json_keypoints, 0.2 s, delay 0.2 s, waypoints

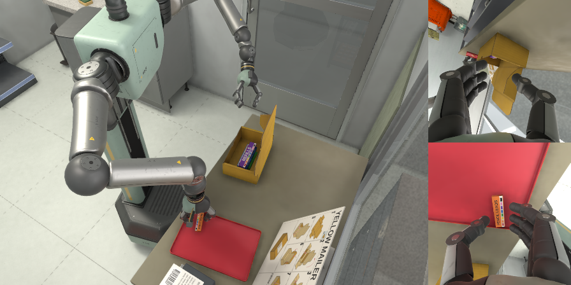R 419 -383 885, 0 0 -100, -99 -14 0, 35, tips 0 -27 145, 23 26 147, 0 26 147, -23 26 147. L 478 154 970, 21 -83 -52, 92 34 -17, 45, tips 0 32 145, 23 -30 146, 0 -30 146, -23 -30 147. Base. Camera 645 -867 1934, -20 61 -77, 96 28 -3
{"right": {"points": [419.1, -382.3, 1005.1, 446.6, -378.7, 885.1, 391.9, -386.3, 885.0], "thumb": [0.0, -27.3, 144.7], "index": [23.0, 25.7, 146.7], "middle": [0.0, 25.7, 146.8], "ring": [-23.0, 25.6, 146.8]}, "left": {"points": [452.6, 253.0, 1032.1, 507.5, 164.6, 964.2, 447.7, 142.6, 975.3], "thumb": [0.0, 31.9, 144.6], "index": [23.0, -30.0, 146.3], "middle": [0.0, -30.5, 146.4], "ring": [-23.0, -30.4, 146.7]}, "base": [0.0, 0.0, 0.000]}

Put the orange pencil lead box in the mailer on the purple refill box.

{"right": {"points": [418.6, -383.6, 978.3, 446.2, -379.6, 858.4, 391.9, -386.8, 858.2], "thumb": [0.0, -27.9, 144.6], "index": [23.0, 25.1, 146.6], "middle": [0.0, 25.0, 146.7], "ring": [-23.0, 25.0, 146.7]}, "left": {"points": [452.1, 253.6, 1031.5, 507.5, 165.1, 964.2, 448.1, 143.0, 975.1], "thumb": [0.0, 31.4, 144.8], "index": [23.0, -30.3, 146.4], "middle": [0.0, -30.0, 146.4], "ring": [-23.0, -30.9, 146.6]}, "base": [0.3, -0.3, 0.000]}
